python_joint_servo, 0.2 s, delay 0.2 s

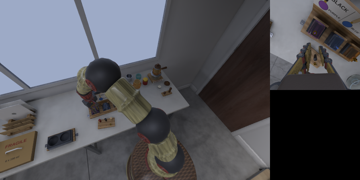R joints -29 30 20 92 0 38 -4, 559 295 976, 0 0 -100, 54 -84 0, 25. Torso joints 324. Base. Camera 47 166 1807, 55 -25 -80, -41 -91 1
arm.servo_j([-0.506, 0.530, 0.351, 1.599, 0.006, 0.655, -0.067])
arm.gripper.move(0.025)
torso.move(0.324)
base.move(0.000, 0.000, 0.000)

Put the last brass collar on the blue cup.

arm.servo_j([-0.506, 0.466, 0.402, 1.700, 0.006, 0.570, -0.361])
